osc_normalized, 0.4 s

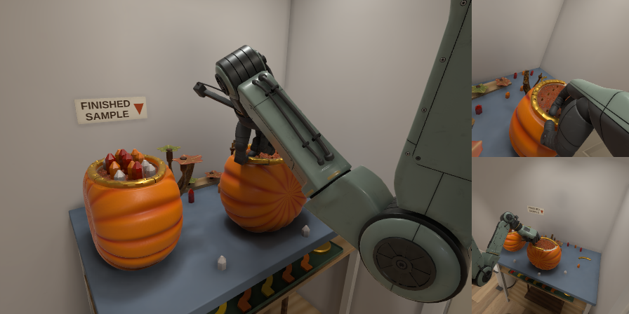R 479 -142 199, 22 -5 -97, 12 -99 8, 4, tips 23 38 128, 24 69 131, 8 53 78, -14 51 70. Base. Camera 84 336 414, 64 -70 -31, -73 -68 2

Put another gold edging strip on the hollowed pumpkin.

[0.000, 0.000, 0.000, 0.000, 0.000, 0.000, 0.89, -0.001, -0.020, 0.002, -0.001, 0.028, 0.008, 0.000, 0.000, 0.000, 0.000, 0.000, 0.000, 0.000, 0.000, 0.000]
